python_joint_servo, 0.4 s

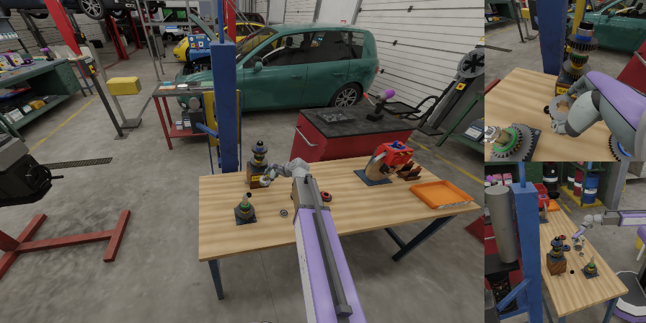R joints -1 89 115 36 -59 -9, 729 147 191, -12 50 -86, 98 19 -3, 28, tips 15 12 122, 15 78 123, 7 33 70, -8 28 65, -17 31 56. Torso joints 650. Camera 42 182 861, 77 10 -63, 12 -99 0
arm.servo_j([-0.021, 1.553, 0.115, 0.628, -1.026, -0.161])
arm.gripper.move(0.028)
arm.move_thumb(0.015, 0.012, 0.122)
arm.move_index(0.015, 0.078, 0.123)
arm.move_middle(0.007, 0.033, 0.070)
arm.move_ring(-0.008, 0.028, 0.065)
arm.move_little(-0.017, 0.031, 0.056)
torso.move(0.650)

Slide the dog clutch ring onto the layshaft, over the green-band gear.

arm.servo_j([-0.113, 1.581, 0.060, 0.681, -1.043, -0.153])
arm.gripper.move(0.013)
arm.move_thumb(0.016, 0.033, 0.118)
arm.move_index(0.017, 0.058, 0.120)
arm.move_ring(-0.008, 0.029, 0.063)
arm.move_little(-0.016, 0.031, 0.058)
